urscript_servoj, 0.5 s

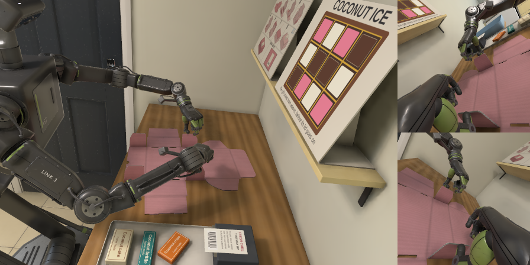R joints 51 18 -34 69 78 -63 -46, 611 -42 74, 15 33 -93, 38 85 37, 23, tips 18 22 105, 16 76 108, 7 44 75, -10 40 66, -21 39 59. L joints 67 41 -68 67 120 -51 -62, 610 160 74, 15 -33 -93, -38 85 -36, 23, tips 18 -21 105, 16 -76 107, 6 -43 74, -10 -40 66, -21 -39 60. Torso joints 410. Base. Camera 445 -849 706, 16 84 -51, 99 -13 10
servoj([0.8904, 0.3145, -0.5949, 1.2104, 1.3654, -1.0941, -0.7992]) # right
rq_move(194) # right
set_thumb([0.018, 0.022, 0.105]) # right
set_index([0.016, 0.076, 0.108]) # right
set_middle([0.007, 0.044, 0.075]) # right
set_ring([-0.010, 0.040, 0.066]) # right
set_little([-0.021, 0.039, 0.059]) # right
servoj([1.1606, 0.7153, -1.1861, 1.1657, 2.0922, -0.8821, -1.0852]) # left
rq_move(193) # left
set_thumb([0.018, -0.021, 0.105]) # left
set_index([0.016, -0.076, 0.107]) # left
set_middle([0.006, -0.043, 0.074]) # left
set_ring([-0.010, -0.040, 0.066]) # left
set_little([-0.021, -0.039, 0.060]) # left
set_torso([0.410])
set_base([0.000, 0.000, 0.0000])

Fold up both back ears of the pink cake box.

servoj([0.9123, 0.2357, -0.7361, 1.2723, 0.9490, -1.0469, -0.2760]) # right
rq_move(180) # right
set_thumb([0.017, 0.017, 0.106]) # right
set_index([0.016, 0.076, 0.107]) # right
set_middle([0.006, 0.044, 0.075]) # right
set_ring([-0.010, 0.040, 0.065]) # right
set_little([-0.021, 0.039, 0.060]) # right
servoj([1.3235, 0.6815, -1.5114, 1.3282, 1.6896, -0.6186, -0.3877]) # left
rq_move(180) # left
set_thumb([0.017, -0.016, 0.107]) # left
set_middle([0.007, -0.043, 0.074]) # left
set_torso([0.409])
set_base([0.000, 0.000, 0.0002])
